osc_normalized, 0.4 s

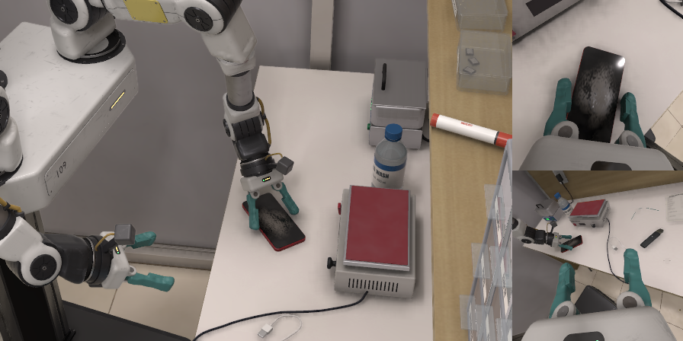R 379 -220 243, 59 65 -48, 68 -72 -14, 72. L 438 141 19, 47 -41 -78, -66 -75 0, 72. Camera 834 -972 1198, -27 69 -67, 94 35 -1

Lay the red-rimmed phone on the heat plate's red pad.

[0.000, 0.000, 0.000, 0.000, 0.000, 0.000, -1.00, -0.005, 0.003, -0.018, 0.000, 0.000, 0.000, -1.00]
